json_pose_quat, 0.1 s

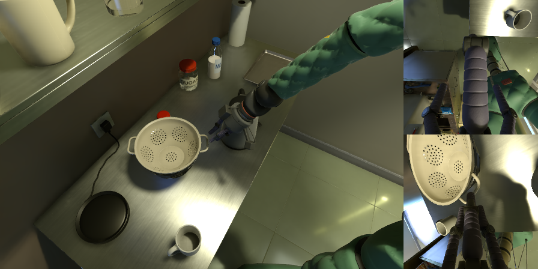R 444 -509 202, 58 4 -82, -34 -89 -29, 24. L 568 36 394, 0 0 -100, 0 -100 0, 102. Camera 476 -74 822, 2 -58 -82, -100 -4 1
{"right": {"position": [0.444, -0.509, 0.202], "rotation": [0.091, -0.929, 0.214, -0.290], "gripper": 0.024}, "left": {"position": [0.568, 0.036, 0.394], "rotation": [0.001, -1.000, 0.000, 0.001], "gripper": 0.102}}

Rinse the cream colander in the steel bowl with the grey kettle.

{"right": {"position": [0.447, -0.509, 0.198], "rotation": [0.088, -0.928, 0.216, -0.290]}, "left": {"position": [0.568, 0.036, 0.395], "rotation": [0.000, -1.000, 0.000, 0.000]}}
